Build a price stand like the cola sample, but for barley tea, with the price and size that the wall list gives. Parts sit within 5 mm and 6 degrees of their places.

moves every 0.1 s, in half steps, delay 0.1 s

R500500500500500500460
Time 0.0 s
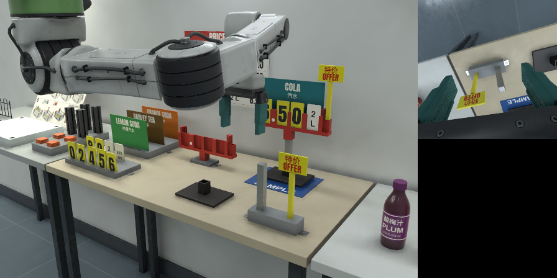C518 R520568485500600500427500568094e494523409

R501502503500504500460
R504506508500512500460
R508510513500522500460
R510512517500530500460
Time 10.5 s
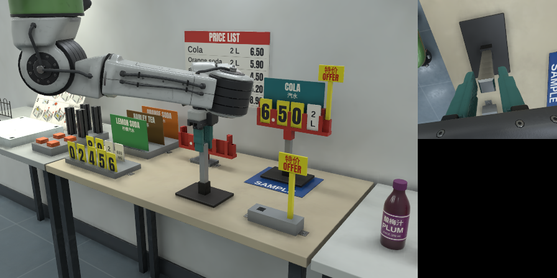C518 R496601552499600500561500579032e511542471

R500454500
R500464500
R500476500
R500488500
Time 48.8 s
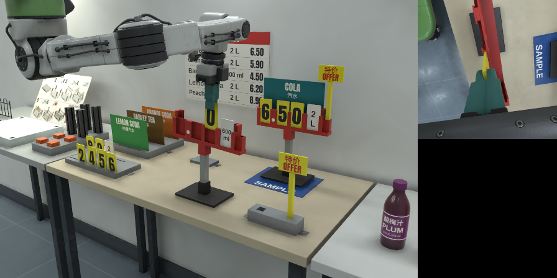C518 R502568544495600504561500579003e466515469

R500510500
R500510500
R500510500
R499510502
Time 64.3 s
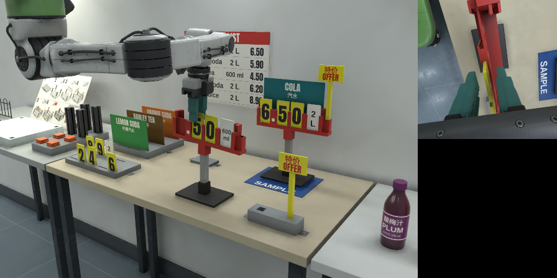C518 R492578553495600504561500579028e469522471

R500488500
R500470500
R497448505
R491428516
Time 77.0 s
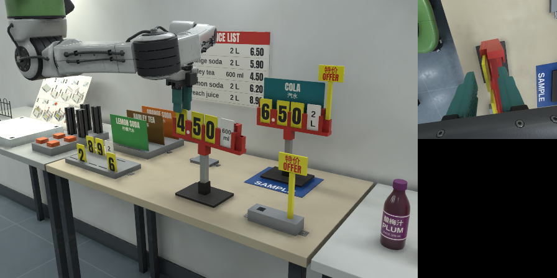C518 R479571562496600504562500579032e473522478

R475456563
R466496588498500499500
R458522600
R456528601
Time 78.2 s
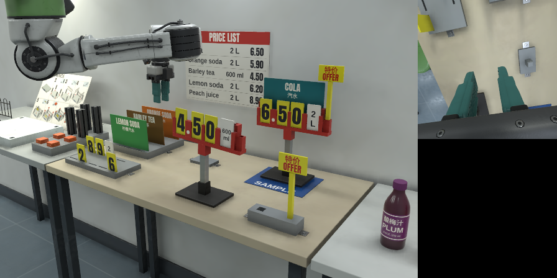C518 R456578620497600502562500579032e483519537

R458528600
R458528600
R459528601501500498500
R460528599
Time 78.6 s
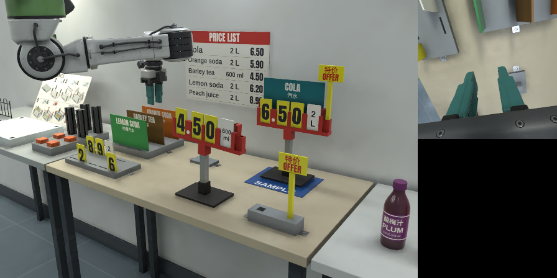C518 R447584641498600501561500579032e477522560

R459528601499500497500
R459528601
R459528601
R460528599
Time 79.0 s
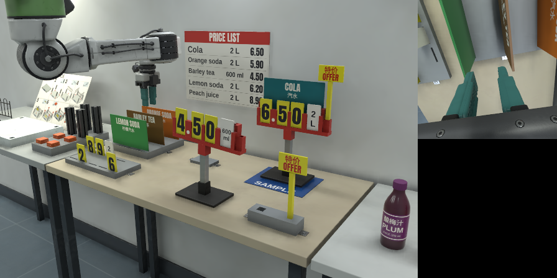C518 R438590663499600500561500579032e464525581

R463532596501498498500
R466536588
R477546557
R491556523
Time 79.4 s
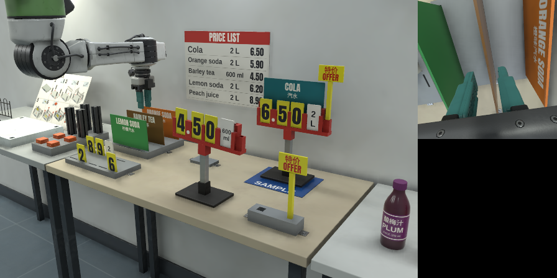C518 R430597682500600500560500580032e445530599

R505554503
R503542499
R500524500500500500500
R500508500
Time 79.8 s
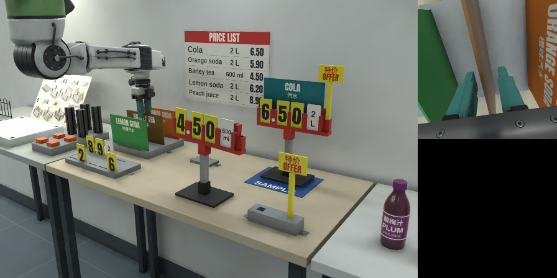C518 R430608683500600500560500580032e441536602

hold
hold
hold
R500498500500500500468
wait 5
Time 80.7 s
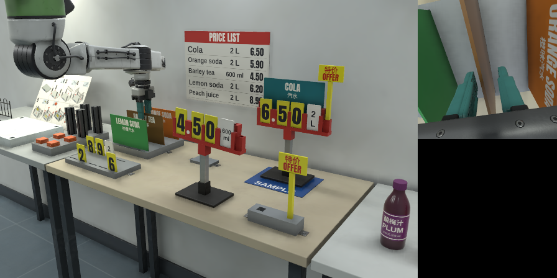C518 R430608683500600500560500580032e440537602

hold
hold
hold
hold
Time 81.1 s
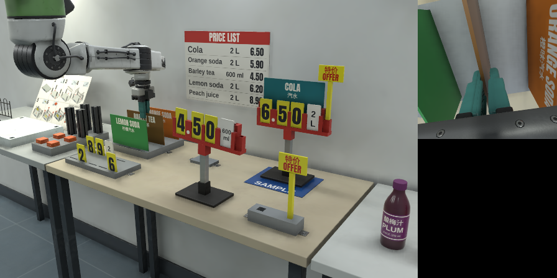C518 R430608683500600500560500580006e440537602

hold
hold
R500498500
R500480500
R501456498
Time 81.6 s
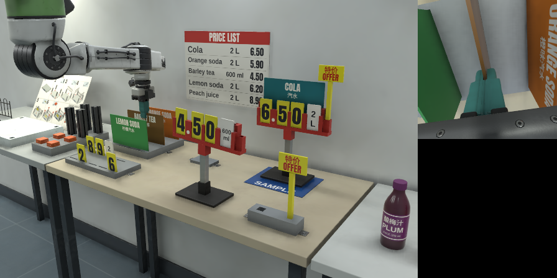C518 R430608683500600500560500580003e440537602

R501428496
R503412492
R513402478
R521406459
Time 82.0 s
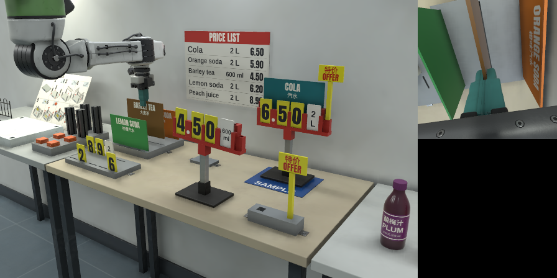C518 R431592682500600500560500580003e443529601

R534422436
R540440421e577474427
R547454411501502503500e579482421
R548460409
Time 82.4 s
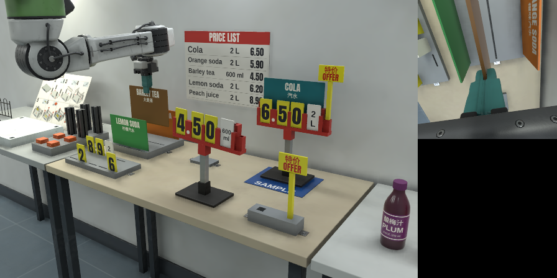C518 R438577668500600501561499580003e457520589

R548462409
R549464408
R549462408
R549462408
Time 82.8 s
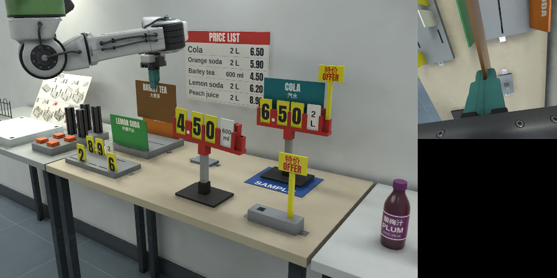C518 R449569649499600501561499579003e471516571

R548462409501500503500
R550462411
R549462408
R548462409
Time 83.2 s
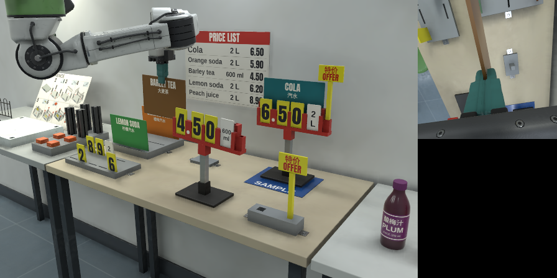C518 R458562632498600502561499579003e479512551

R548462409
R548462409502500501500
R548462409
R548462409
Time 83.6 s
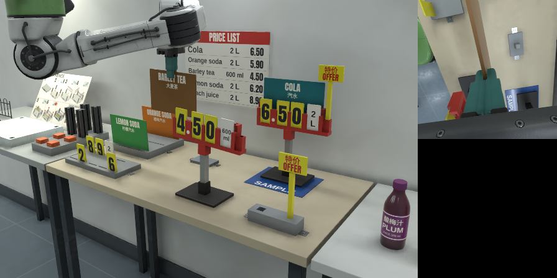C518 R469553610498600503561499579003e483508531

R548462409
R548462409499500502500e483470408
R548460409e478466409
R548460409e476474415
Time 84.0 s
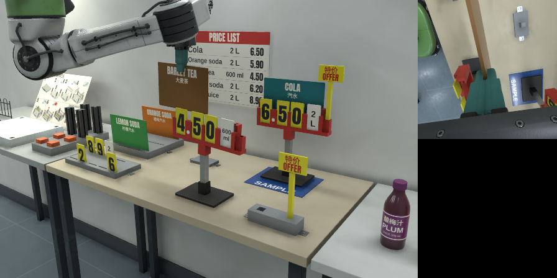C518 R480546591497600503561499579003e481504511

R550460411502500501500
R550462411e470480423
R548462409e464466429
R548464409e464470436
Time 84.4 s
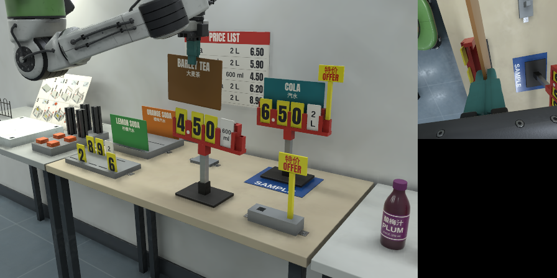C518 R490537572497600504561499579003e476500493

R548468409499502502500
R545478414
R531508441500500500500
R515542474
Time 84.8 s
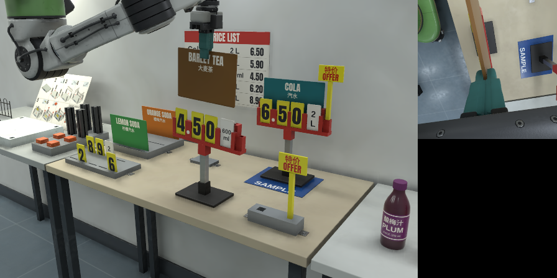C518 R500532554496600504562500579003e469496481

R503550495
R500538500
R498518499
R500506500
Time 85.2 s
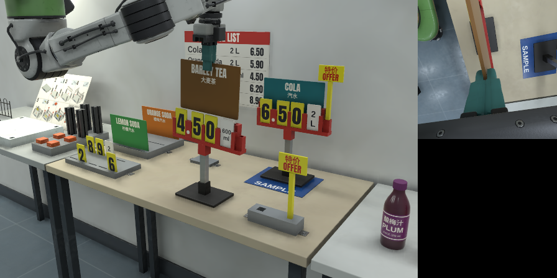C518 R501540552496600504561500579003e469502477

hold
hold
R500500500
R500504500
R499508502
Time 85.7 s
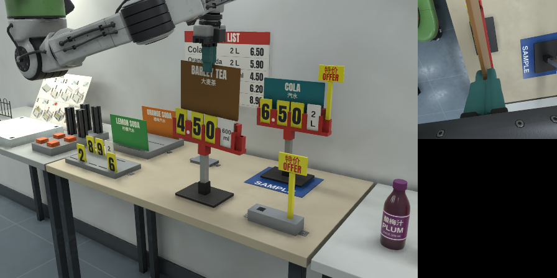C518 R501541552496600504561500579003e469502477

R497508501
R498508499
R500508500
R500510500
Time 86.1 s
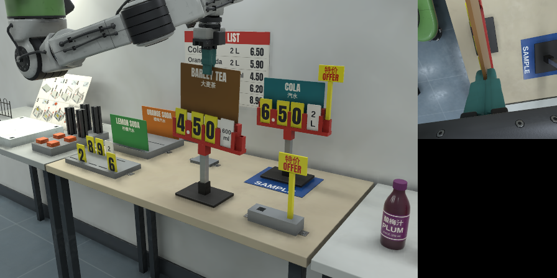C518 R501543552496600504561500579003e469503477

R497510501
R498510499
R500508500
R500510500
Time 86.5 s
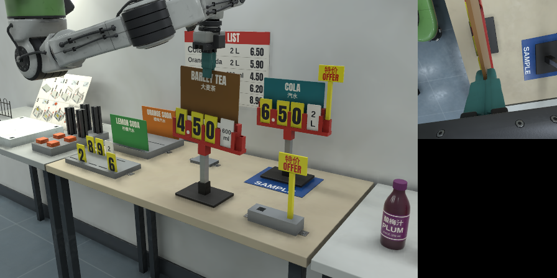C518 R501545552496600504561500579003e469504477

R499510502
R499510502
R500510500
R498510499
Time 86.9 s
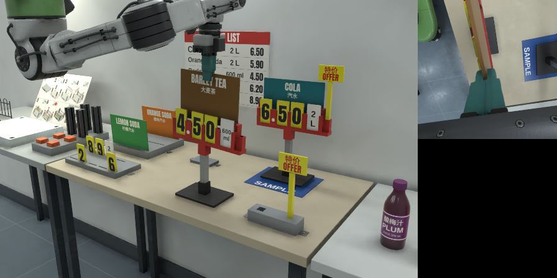C518 R501548552496600504561500579003e469506477

R498510499
R500510500
R499510502
R499510502
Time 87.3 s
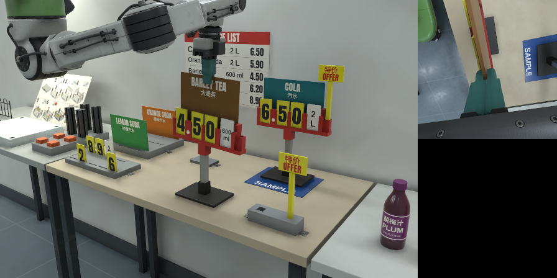C518 R501551552496600504561500579003e470507476

R499510502
R500510500
R498510499
R498510499
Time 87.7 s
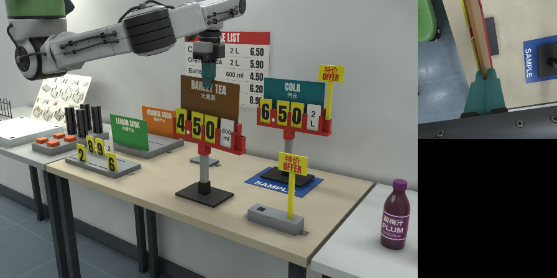C518 R501553553496600504561500579003e470508476

R500510500
R500510500
R499510502
R499510502
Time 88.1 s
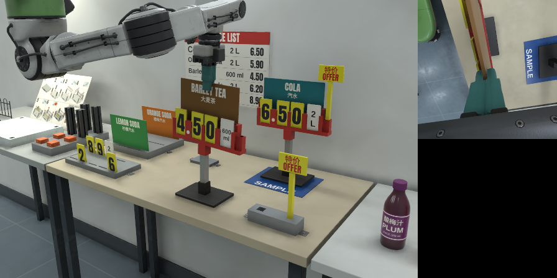C518 R501555553496600504561500579003e470510476

R500510500
R498510499
R498510499
R499510502
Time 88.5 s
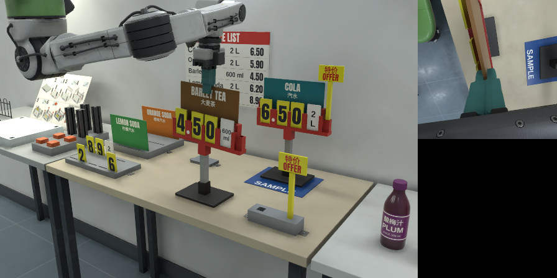C518 R500558553496600504561500579003e470511476

R499510502
R499510502
R500510500
R500508500
